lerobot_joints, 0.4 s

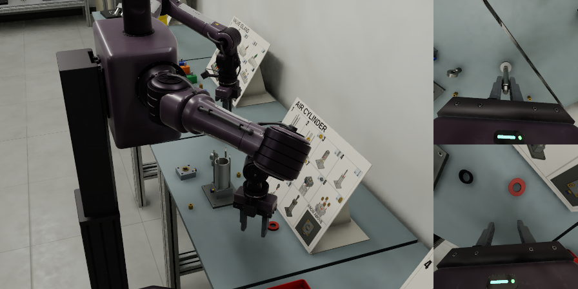R joints 87 61 -123 129 -61 -23 106, 293 -232 40, 0 -1 -100, 71 -70 0, 50. L joints 109 64 -127 114 -68 -1 92, 408 307 116, 0 0 -100, 71 71 0, 16. Torso joints 823. Base. Camera -151 -1211 966, 28 81 -52, 95 -32 0
{"right_j1.pos": 86.8, "right_j2.pos": 61.5, "right_j3.pos": -123.5, "right_j4.pos": 128.5, "right_j5.pos": -61.3, "right_j6.pos": -23.2, "right_j7.pos": 106.4, "right_grip.pos": 46, "left_j1.pos": 108.6, "left_j2.pos": 64.4, "left_j3.pos": -127.4, "left_j4.pos": 114.1, "left_j5.pos": -67.9, "left_j6.pos": -1.2, "left_j7.pos": 91.9, "left_grip.pos": 14, "t1.pos": 823.1, "forward.pos": 0.0, "left.pos": 0.0, "turn_left.pos": 0.0}

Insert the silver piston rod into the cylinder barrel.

{"right_j1.pos": 86.8, "right_j2.pos": 61.6, "right_j3.pos": -123.5, "right_j4.pos": 128.6, "right_j5.pos": -61.2, "right_j6.pos": -23.2, "right_j7.pos": 106.4, "right_grip.pos": 46, "left_j1.pos": 110.2, "left_j2.pos": 65.1, "left_j3.pos": -126.7, "left_j4.pos": 115.0, "left_j5.pos": -69.8, "left_j6.pos": -0.2, "left_j7.pos": 90.7, "left_grip.pos": 0, "t1.pos": 823.2, "forward.pos": -0.1, "left.pos": 0.1, "turn_left.pos": 0.0}
